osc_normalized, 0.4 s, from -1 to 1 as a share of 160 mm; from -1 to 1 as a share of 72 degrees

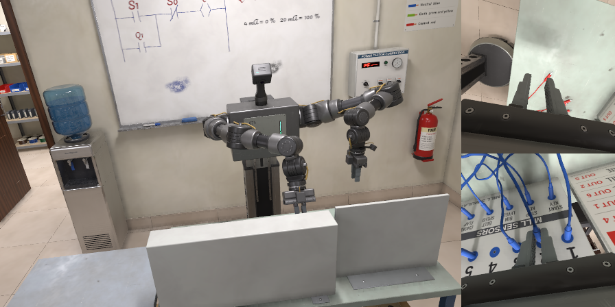R 719 21 230, 49 0 -87, 2 100 0, 10. L 400 360 211, 0 0 -100, 100 0 0, 24. Base. Camera 1724 -261 960, -92 4 -39, 8 99 -9

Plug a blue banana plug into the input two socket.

[0.061, -0.001, 0.004, -0.002, 0.000, 0.001, 1.00, 0.000, 0.000, 0.000, 0.000, 0.000, 0.000, 0.56, 0.000, 0.000, 0.000]
